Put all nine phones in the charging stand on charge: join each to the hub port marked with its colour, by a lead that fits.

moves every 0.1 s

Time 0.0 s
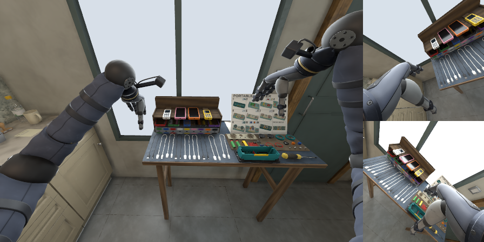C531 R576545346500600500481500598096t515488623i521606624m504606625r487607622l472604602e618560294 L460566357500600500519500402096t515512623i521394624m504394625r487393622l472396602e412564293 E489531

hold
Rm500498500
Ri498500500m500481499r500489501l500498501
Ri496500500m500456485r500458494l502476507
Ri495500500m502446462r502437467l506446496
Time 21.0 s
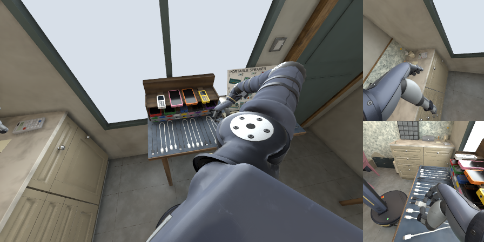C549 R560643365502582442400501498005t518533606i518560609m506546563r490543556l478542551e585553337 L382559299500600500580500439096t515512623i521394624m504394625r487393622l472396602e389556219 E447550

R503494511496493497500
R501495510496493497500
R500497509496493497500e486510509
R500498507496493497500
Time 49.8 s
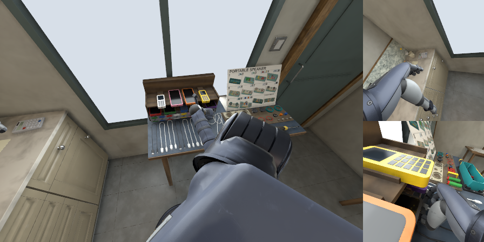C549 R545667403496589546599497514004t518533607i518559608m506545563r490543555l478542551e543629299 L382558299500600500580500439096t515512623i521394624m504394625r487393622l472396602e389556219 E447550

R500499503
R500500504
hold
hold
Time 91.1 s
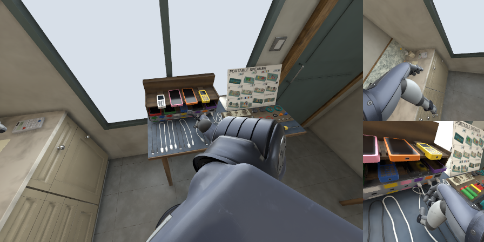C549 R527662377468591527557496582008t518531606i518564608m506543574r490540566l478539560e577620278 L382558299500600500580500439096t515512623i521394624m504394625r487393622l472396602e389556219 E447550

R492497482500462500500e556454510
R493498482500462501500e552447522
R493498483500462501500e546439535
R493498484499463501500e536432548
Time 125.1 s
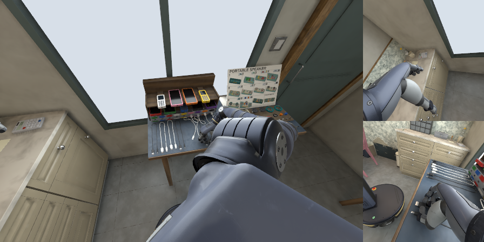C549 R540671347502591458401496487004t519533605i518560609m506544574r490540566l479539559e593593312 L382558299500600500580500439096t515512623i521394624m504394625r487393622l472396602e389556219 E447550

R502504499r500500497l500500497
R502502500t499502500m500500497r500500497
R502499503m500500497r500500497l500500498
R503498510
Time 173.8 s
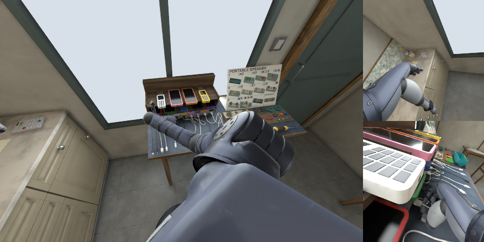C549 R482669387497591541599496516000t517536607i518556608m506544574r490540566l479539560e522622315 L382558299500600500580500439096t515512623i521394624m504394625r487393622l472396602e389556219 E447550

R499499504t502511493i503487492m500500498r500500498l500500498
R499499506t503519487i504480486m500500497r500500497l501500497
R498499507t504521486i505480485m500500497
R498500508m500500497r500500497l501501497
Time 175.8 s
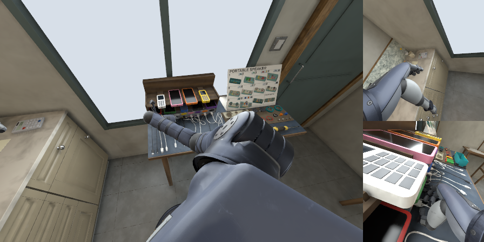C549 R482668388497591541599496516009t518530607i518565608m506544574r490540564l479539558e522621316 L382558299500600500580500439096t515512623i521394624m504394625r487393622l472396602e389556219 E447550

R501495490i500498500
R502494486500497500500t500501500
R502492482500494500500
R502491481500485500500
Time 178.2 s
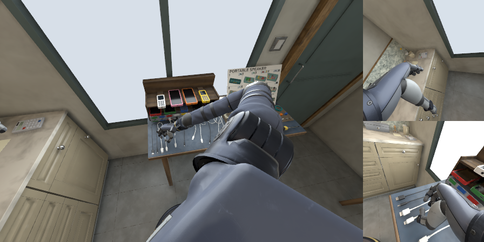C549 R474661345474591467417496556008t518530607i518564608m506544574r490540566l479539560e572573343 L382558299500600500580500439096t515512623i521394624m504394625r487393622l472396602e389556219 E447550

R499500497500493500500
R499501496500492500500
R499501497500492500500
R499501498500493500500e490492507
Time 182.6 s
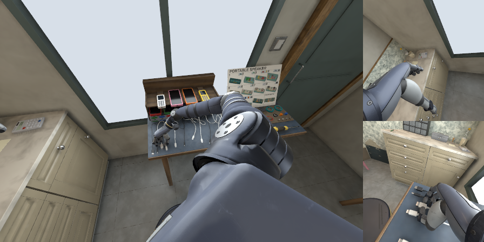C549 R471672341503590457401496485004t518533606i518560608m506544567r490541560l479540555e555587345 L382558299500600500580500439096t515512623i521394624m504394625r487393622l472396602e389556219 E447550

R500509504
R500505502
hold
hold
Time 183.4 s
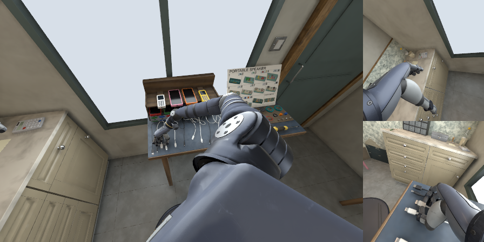C549 R470673342503591458401496485004t520533606i518560608m506544567r490541560l479540555e553588345 L382558299500600500580500439096t515512623i521394624m504394625r487393622l472396602e389556220 E447550

R500503501t499512495i502488494m500501498r500501498l500501498
hold
R500502501m500501498r499501498l500501498
R500501501m500500498r499501498
R500500501
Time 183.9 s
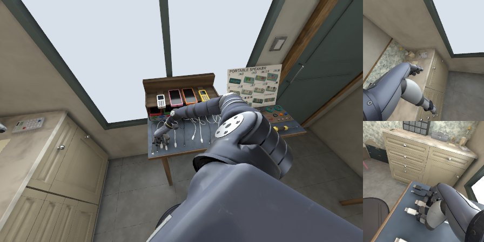C549 R470672342503591458401496485004t520533606i518559608m506545564r490542557l478542552e554588345 L382558299500600500580500439096t515512623i521394624m504394625r487393622l472396602e389556219 E447550

R501499501
R501498500
R500497500t499509496i502491495m500501499r500501499l500500499
R500496500t499506498i501494497
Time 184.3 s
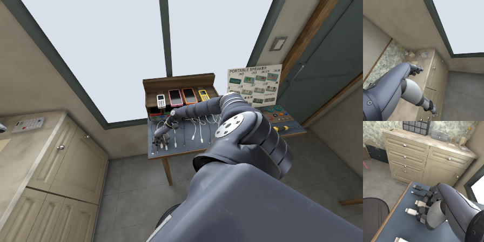C549 R471672342503591458401496485004t519533606i518560608m506545563r490543556l478542551e554587345 L382558299500600500580500439096t515512623i521394624m504394625r487393622l472396602e389556219 E447550

R500495500
R500494499
R500493499500503500500t500506497
R500492500500506500500
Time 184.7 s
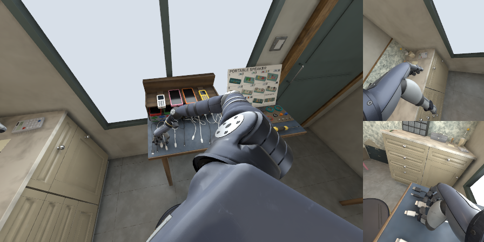C549 R471669342502591458401496486005t518533607i518560608m506546563r490543556l478542551e556586345 L382558299500600500580500439096t515512623i521394624m504394625r487393622l472396602e389556219 E447550

R501489500500514500500
R501488500500522500500e520480501
R501490501500528500500e518477502
R500493502500529500500
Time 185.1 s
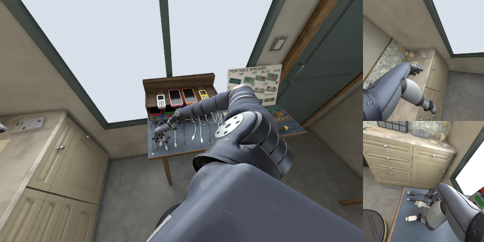C549 R470665342490591459402496517005t518533606i518560608m506546563r490543556l478542551e563578346 L382558299500600500580500439096t515512623i521394624m504394625r487393622l472396602e389556219 E447550

R500496502500521500500i501493496
R499498501500512501500t500507497i501492496
R499499502500508500500t500506497i501493496
R500499502500506500500i501494497
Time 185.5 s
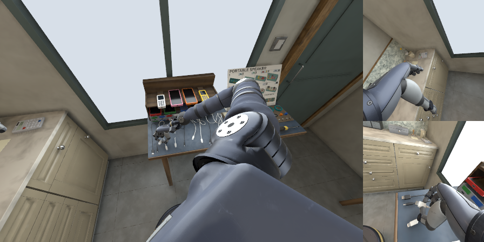C549 R470664343480591463408496538005t518533606i518560608m506546563r490543556l478542551e564572347 L382558299500600500580500439096t515512623i521394624m504394625r487393622l472396602e389556219 E447550

R499498500499506500500
R499499498499506500500e505503497
R499498501500507500500
R501499503500508500500
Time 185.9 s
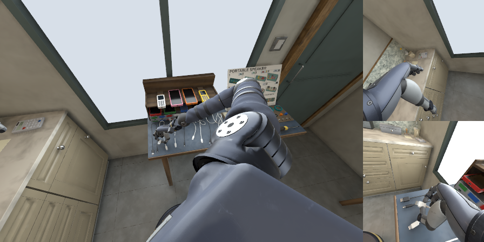C549 R469663343477590464412496548004t518533606i518560608m506546563r490543556l478542551e566573346 L382558299500600500580500439096t515512623i521394624m504394625r487393622l472396602e389556219 E447550

R500499504500508500500
R498499504500511500500
R497498506501516500500
R498498507501519500500i501493497
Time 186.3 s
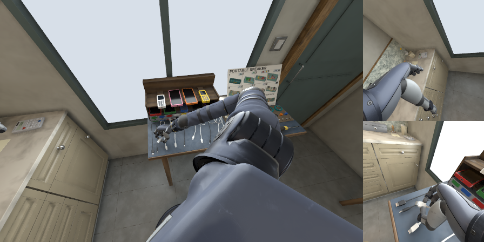C549 R469662345471590469422496562004t518533606i518560608m506546563r490543556l478542551e571580340 L382558299500600500580500439096t515512623i521394624m504394625r487393622l472396602e389556219 E447550

R497497509500522500500t501507497i502492496
R495497511500527500500t501508496i502491495
R495497513501530500500t501510495i502490494
R495498513501532500500t501511495i502489494e493539474
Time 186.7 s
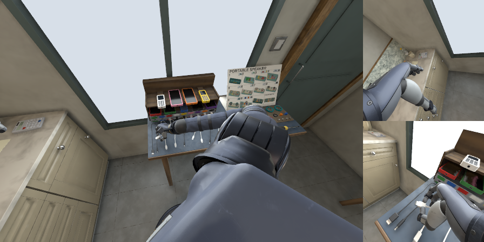C549 R467661351461590483452496588004t518533606i519559608m506546563r490543556l478542551e574594330 L382558299500600500580500439096t515512623i521394624m504394625r487393622l472396602e389556219 E447550

R494499512500532500500t501512494i502488493
R494500511500531500500
R494500510500531500500
R493501510501531500500
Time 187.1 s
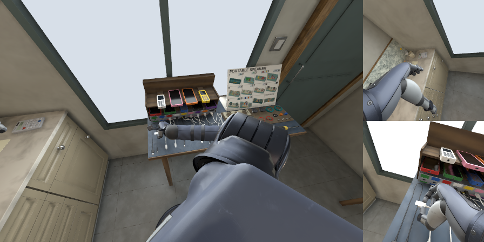C549 R465661356457590500492496600004t518533606i518559608m506546563r490543556l478542551e566611319 L382558299500600500580500439096t515512623i521394624m504394625r487393622l472396602e389556219 E447550

R492502510501531500500e459532479
R492502510500531500500e455527484
R492503510500531499500e451522485
R492504511500531499500e448517487
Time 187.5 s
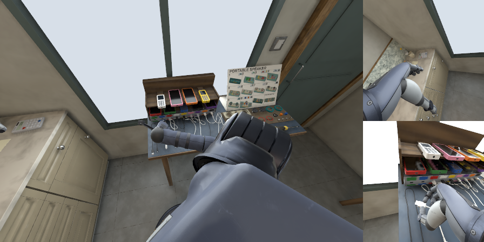C549 R463662363463590523545496589004t518533606i518559608m506546563r490543556l478542551e548623310 L382558299500600500580500439096t515512623i521394624m504394625r487393622l472396602e389556219 E447550

R491503512500531500500e447511490
R491504512500531500500e445506492
R491505511500531500500e445501495
R491505511500530500500e447495500
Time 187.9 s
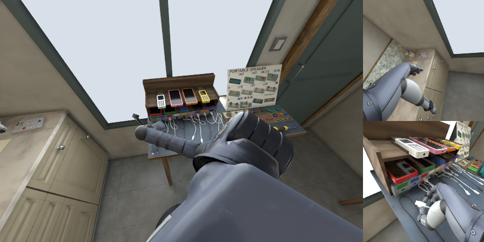C549 R461664369478590537581496558005t518533606i518559608m506546563r490543556l478542551e525627306 L382558299500600500580500439096t515512623i521394624m504394625r487393622l472396602e389556219 E447550

R492505511500527500500e453490506
R494505511500524500500t501511495i502489494e459487507
R495504509500519499500t501510495i502490494
R496502507500514500500t501509496i502491495
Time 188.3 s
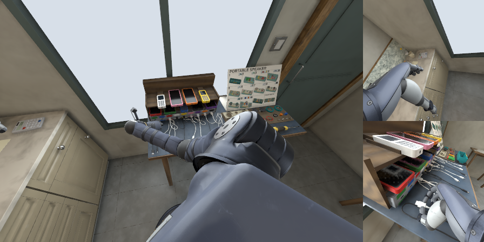C549 R459667373491590542596496527005t518533607i518559608m506546563r490543556l478542551e507622308 L382558299500600500580500439096t515512623i521394624m504394625r487393622l472396602e389556219 E447550

R498501507500509500500t500506498i501494497
R498501507500504500500
R499500507
R499500506t500506497
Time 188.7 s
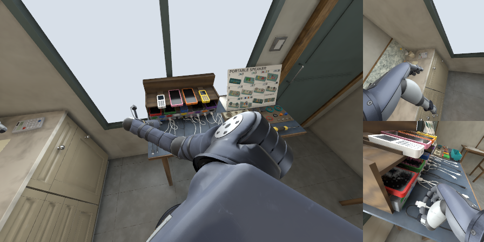C549 R458667377497590543599496516005t518533607i518559609m506546563r490543556l478542551e501619310 L382558299500600500580500439096t515512623i521394624m504394625r487393622l472396602e389556219 E447550

R500500504
R500500502
hold
hold
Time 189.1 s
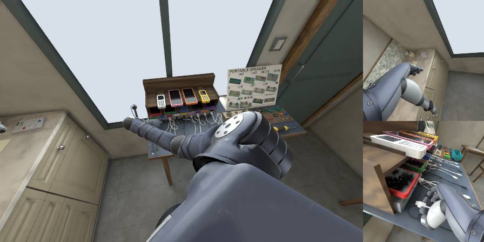C549 R457667378497590543599496516005t518533607i518559609m506546563r490543556l478542551e501618311 L382558299500600500580500439096t515512623i521394624m504394625r487393622l472396602e389556219 E447550

R498499508500502500500
R496500514
R496500513500501500500i501493496
R498500509
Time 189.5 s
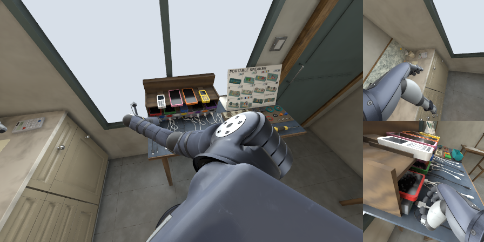C549 R456667383498590543599496514005t518533607i518559608m506546563r490543556l478542551e497615313 L382558299500600500580500439096t515512623i521394624m504394625r487393622l472396602e389556219 E447550

R499499506i501494497
R500499504
R500500503
R499501503
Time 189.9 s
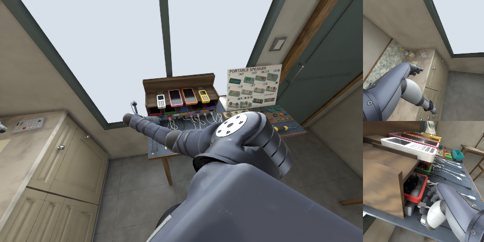C549 R456667385498590543599496514005t518533607i518559609m506546563r490543556l478542551e496613315 L382558299500600500580500439096t515512623i521394624m504394625r487393622l472396602e389556219 E447550

R499500503502500501500
R499500503505500501500
R499500504507500501500i501493496
R499500504507500501500t502508497i502492496
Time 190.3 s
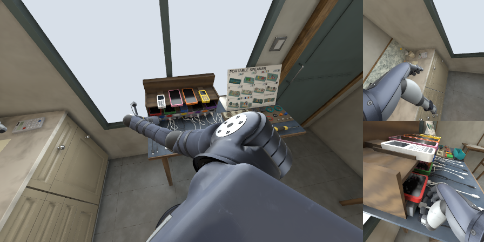C549 R455667386496587550599496514005t517533606i518560609m506546563r490543556l478542551e496614314 L382558299500600500580500439096t515512623i521394624m504394625r487393622l472396602e389556219 E447550

R499500503t502509496i502491495
Rt502510495i502490494
R499501502501500501500t502511495i502489494
Rt502512494i502487493
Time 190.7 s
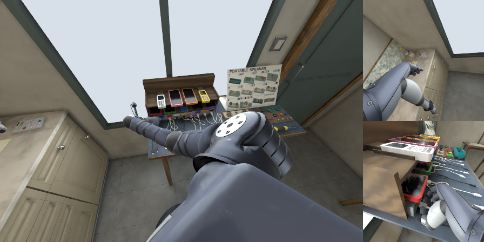C549 R455667386496585552599497514004t517533606i519559608m506546563r490543556l478542551e496614314 L382558299500600500580500439096t515512623i521394624m504394625r487393622l472396602e389556219 E447550

R500500502500500500500
Rt502509496i502490495
R500500501t501503499i501497499
R500501500t500499500i500501500
Rt500498500i500502500
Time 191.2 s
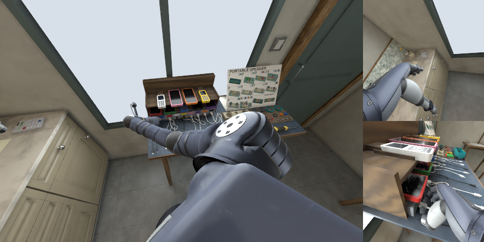C549 R455667386496585552599497514005t517533607i518560609m506546563r490543556l478542551e496614314 L382558299500600500580500439096t515512623i521394624m504394625r487393622l472396602e389556219 E447550

R501502499499500499500t500496502i500504500
R501503496496499499500t500496500i500504500
R502503492493499499500
R503503492492499499500t500500499i500502500m500499504r500498503l501499503
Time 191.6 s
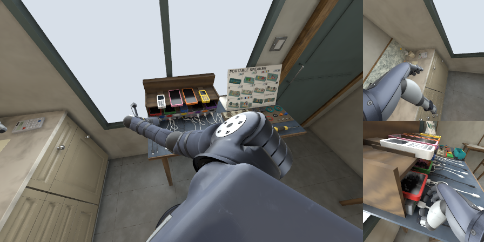C549 R455668385496587549599496515011t517529607i518564609m506546563r490543556l478542551e497614313 L382558299500600500580500439096t515512623i521394624m504394625r487393622l472396602e389556219 E447550

R502503493492499499500m500498507r500499503l500499503
Ri499500499m500498507r500498506l501498506
Rm500500506r500499504l500499504
Rm500500504l500500503
